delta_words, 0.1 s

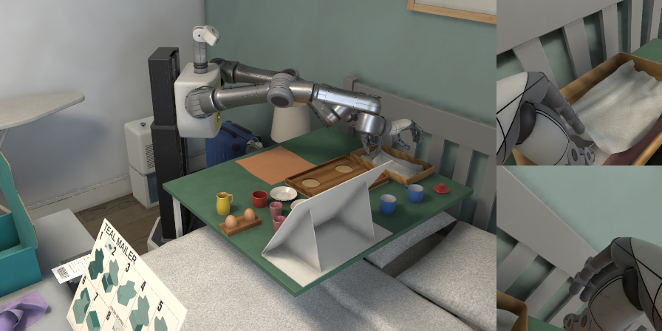R 621 806 1699, 56 82 9, 77 -56 30, 24, tips 15 31 134, 25 71 136, 6 71 135, -11 71 131. L 526 925 1867, 13 93 -35, -96 3 -28, 10, tips 15 -32 134, 16 -69 135, 7 -47 80, -11 -44 71. Base. Camera 978, -1 47 88, 100 1 0

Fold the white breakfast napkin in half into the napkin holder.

R right 0 close 1t500500500i500500500m500500500r500500500 L down 3 away 1 tipnear 1 ccw 1 open 1t500499500i500499500m500500500r500500500 B500500500
